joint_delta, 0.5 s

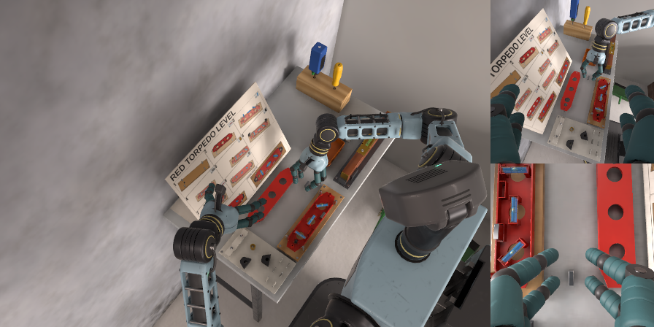R joints 16 57 -38 107 75 -71 31, 398 -213 854, 0 41 -91, 100 0 -1, 29, tips 19 -22 131, 19 23 131, -19 23 131, -19 -23 131. L joints 40 37 -16 122 -91 90 -103, 435 82 1181, 17 -76 -63, -96 -28 9, 112, tips 19 66 131, 19 -66 131, -19 -66 131, -19 66 131. Torso joints 769. Base. Camera 115 412 2204, 31 -37 -88, -80 -60 -3

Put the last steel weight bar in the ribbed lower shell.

R486486488473481526481489t500506499i500493499m500492499r500508499 B500500500
